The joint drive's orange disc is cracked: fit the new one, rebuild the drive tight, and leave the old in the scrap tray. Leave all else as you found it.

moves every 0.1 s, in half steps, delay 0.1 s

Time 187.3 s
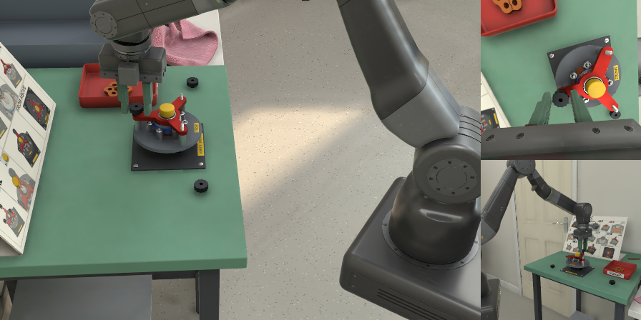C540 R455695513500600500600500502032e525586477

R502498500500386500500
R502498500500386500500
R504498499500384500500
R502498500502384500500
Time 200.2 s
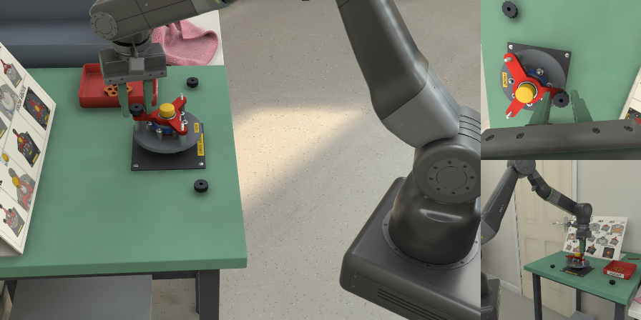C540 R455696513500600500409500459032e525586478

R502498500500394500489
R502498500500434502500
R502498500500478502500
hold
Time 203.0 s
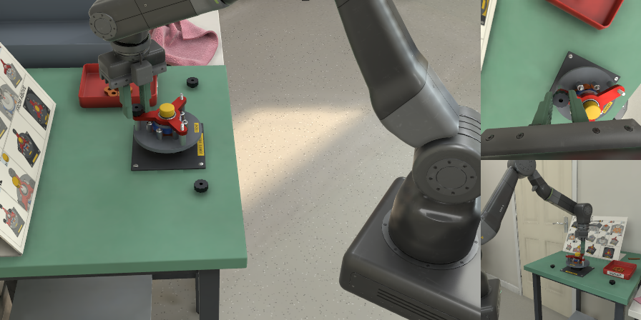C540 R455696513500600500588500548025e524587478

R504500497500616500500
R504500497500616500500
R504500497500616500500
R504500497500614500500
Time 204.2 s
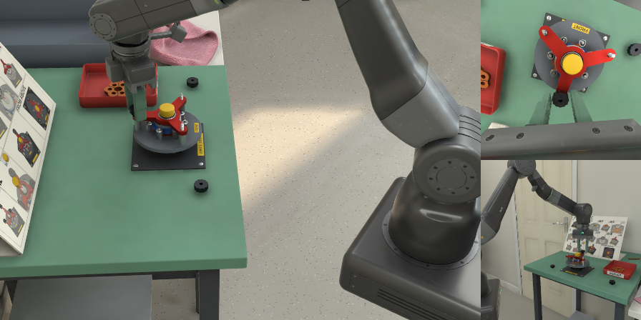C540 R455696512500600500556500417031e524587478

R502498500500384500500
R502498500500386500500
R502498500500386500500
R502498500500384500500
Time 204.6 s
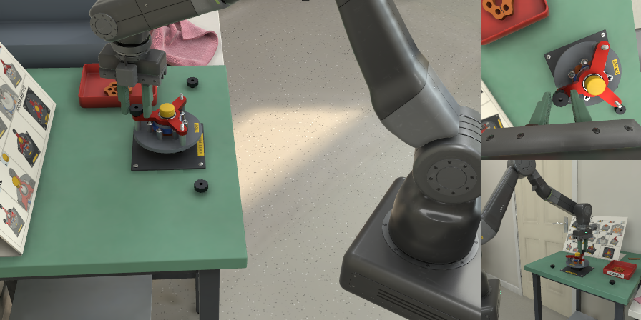C540 R455696513500600500600500491031e524586477

R502500500500384500500
R502500500500386500500
R502498500500386500500
R502498500500384500500
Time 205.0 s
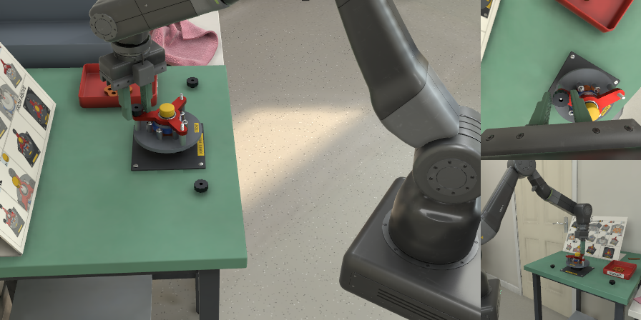C540 R455696512500600500562500579031e524587478

R502498500500384500500
R502498500500386500500
R502498500500386502500
R502498502500386502500
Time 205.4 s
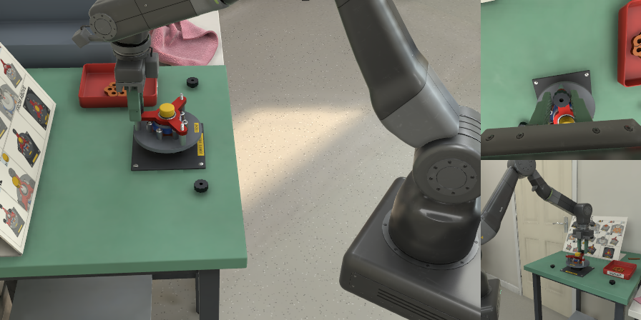C540 R455696512500600500478500598031e524587478

R504498501500384500500
R502500500502384500500
R502500500502386500500
R502498500500386500500
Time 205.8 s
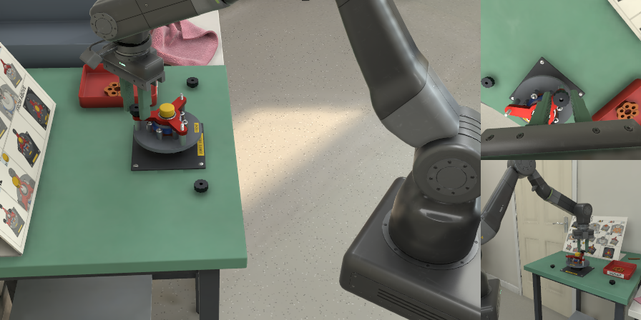C540 R455696513500600500416500554031e524587478

R502498500500384500500
R502498500500384500500
R502498500500386500485
R502498500500386500500
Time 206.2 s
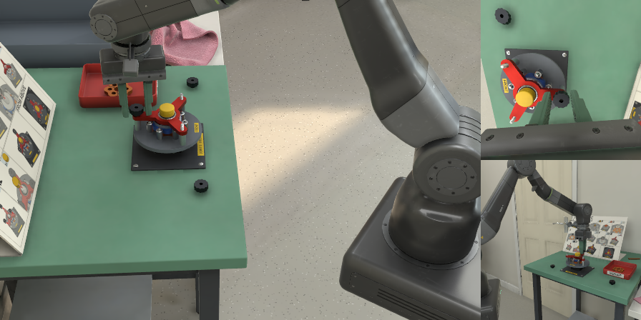C540 R455696513500600500405500469031e524587477

R502498500500402500500
R502498500500484500500
R502498500500570502500
R502500500500608502500
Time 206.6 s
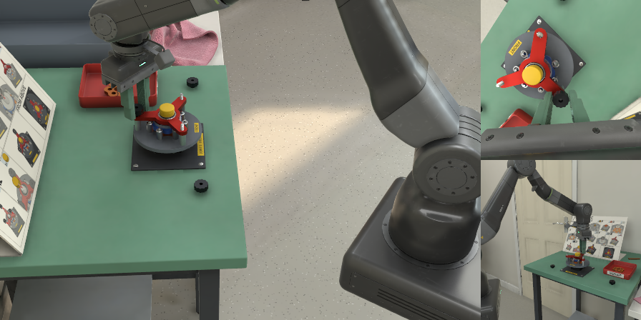C540 R455696513500600500429500430025e524586477

R502500500498616500500
R502500500498616500500
R502500500500616500500
R502500500500616500500
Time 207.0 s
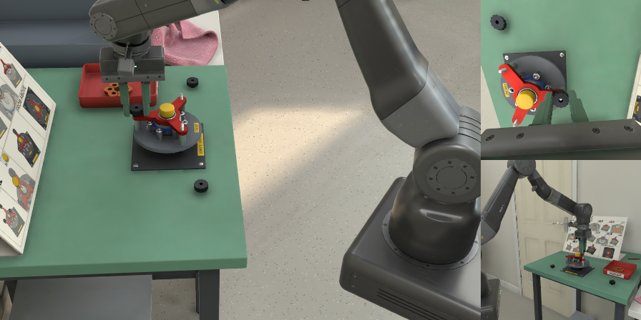C540 R455696513500600500401500510025e524587478

R504500499500616500500
R504500499500616500500
R504500499500616500500
R504500499500614500500
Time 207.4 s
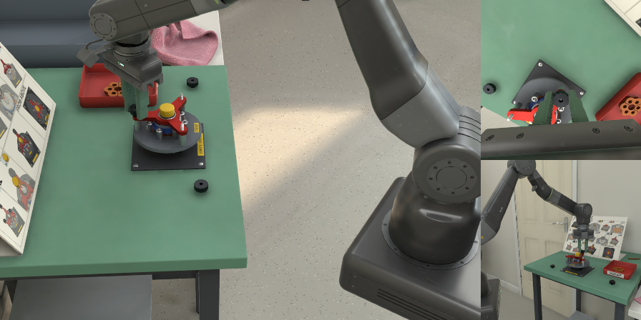C540 R455696513500600500437500577025e524587478

R504500499500614500500
R504500499500616500500
R504500499500616500500
R504500499500616500500
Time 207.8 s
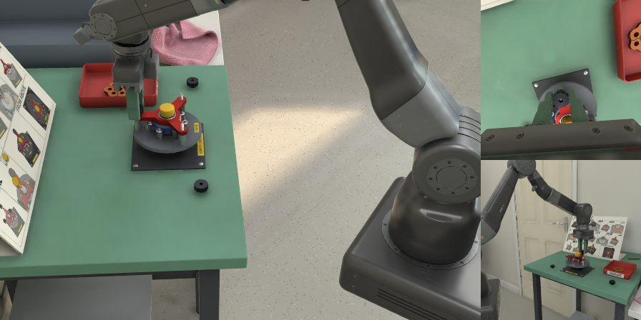C540 R455696513500600500530500595025e524587478

R504500497500616500500
R504500497500616500500
R504500497500616500500
R504500497500618500500
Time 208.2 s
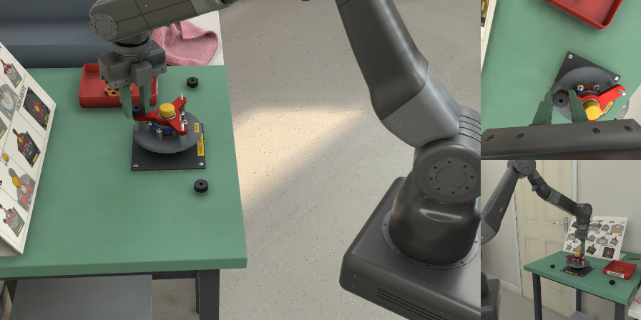C540 R455696513500600500593500537025e524587477

R502500500498618500500
R502500502498618500500
R504500501500618500500
R504500499500618500500
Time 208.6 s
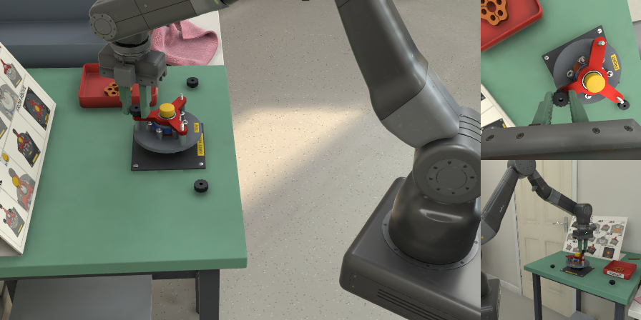C540 R455696513500600500587500451026e524587478

R504498497500610500500
R504498499500570500500
hold
hold
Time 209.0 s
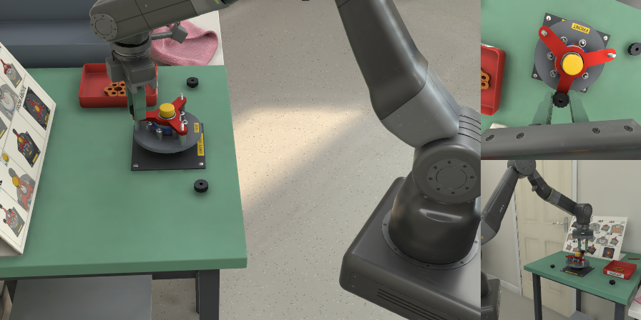C540 R455696513500600500542500409025e524587478

hold
R502498498500524500500
R502498498500544500500
R502498498500530500500
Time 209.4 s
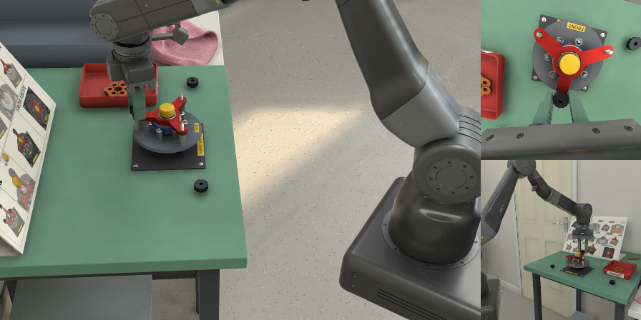C540 R455696513500600500530500405025e524587478

R502498500500512500500
hold
hold
R502498500500502500510
hold
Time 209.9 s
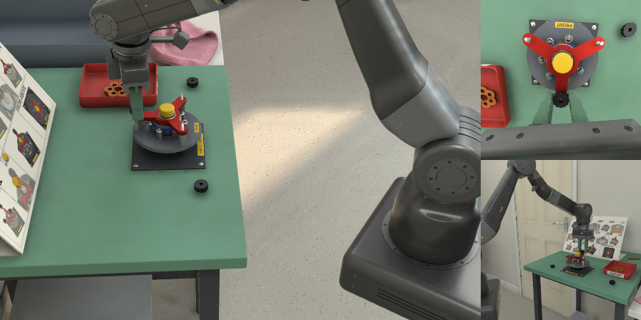C540 R455696513500600500522500402024e524587478

hold
hold
hold
hold
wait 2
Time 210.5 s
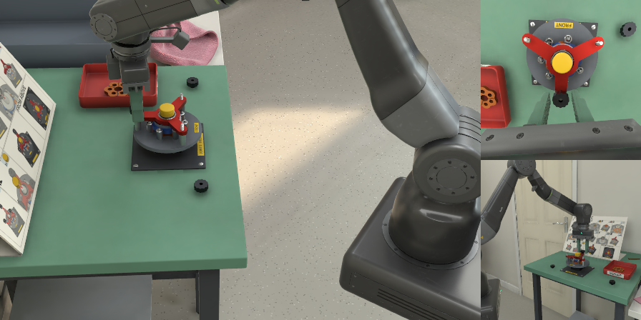C540 R455696513500600500521500402034e524587478

R502482500
R504466497500492500500
R511460490500452500500
R520464483500412500500
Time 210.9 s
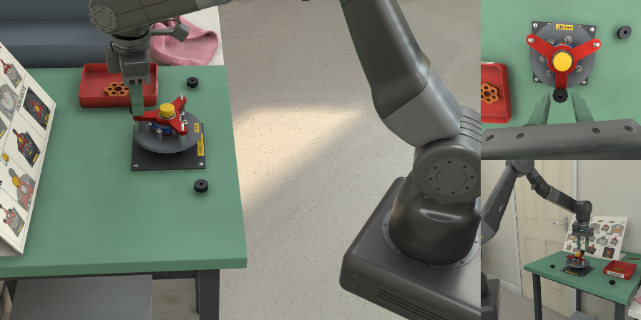C540 R455691512500600500528500404034e526585477

R529476476500394500500
R536490468500390500500
R537496466500390500500
R539498464500390500500
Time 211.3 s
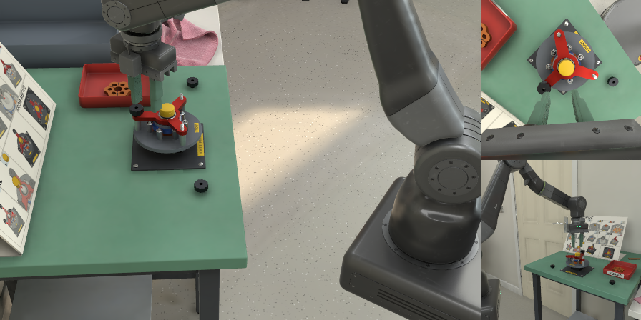C540 R462687506500600500589500454034e533581474

R539500466500390500500
R539498466500390500500
R539498464500390500500
R539500464500390498500
